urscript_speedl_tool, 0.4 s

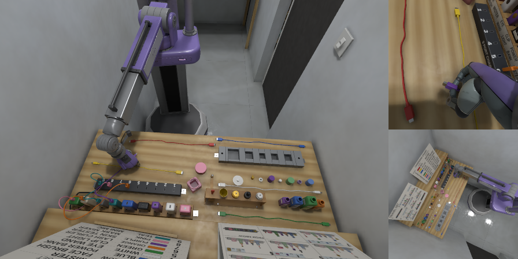R -333 883 414, -25 83 49, 60 53 -60, 0, tips 18 37 104, 19 57 104, 7 32 73, -8 29 66, -17 31 58. Base. Camera 891, -2 83 55, 100 2 0

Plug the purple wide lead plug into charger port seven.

speedl(in_tool([0.002, 0.006, 0.008, 0.20, -0.02, 0.09]), a=5)
rq_move(254)
set_thumb([0.000, -0.009, 0.004])
set_index([-0.003, 0.011, 0.006])
set_middle([0.000, 0.002, 0.000])
set_ring([-0.001, -0.001, 0.002])
set_little([-0.002, 0.000, -0.002])
set_base([0.000, 0.000, 0.000])
